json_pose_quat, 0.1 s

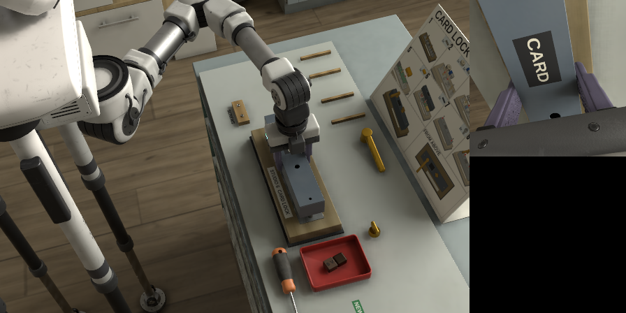R 608 -85 946, 0 0 -100, 100 -1 0, 56. Base. Camera 374 -912 2013, 8 64 -77, 97 -24 -10
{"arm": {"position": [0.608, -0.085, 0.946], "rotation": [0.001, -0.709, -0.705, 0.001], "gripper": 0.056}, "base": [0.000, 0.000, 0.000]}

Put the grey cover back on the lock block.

{"arm": {"position": [0.608, -0.085, 0.942], "rotation": [0.003, -0.708, -0.706, -0.001], "gripper": 0.046}}
